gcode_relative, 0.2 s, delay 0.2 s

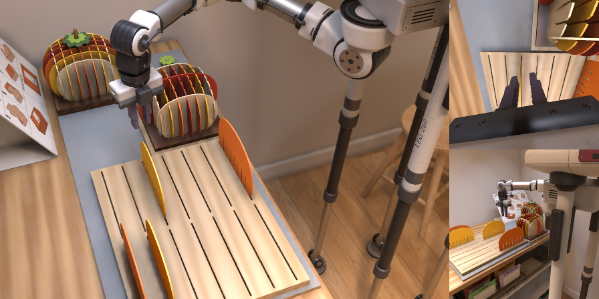R 760 -84 175, 0 0 -100, -97 -26 0, 21. Base. Camera 926 901 1016, -26 -68 -69, -94 35 1

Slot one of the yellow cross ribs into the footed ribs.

G91 G1 X3.3 Y3.2 Z-0.7 A0.1 B0.2 C-4.3 S24.1
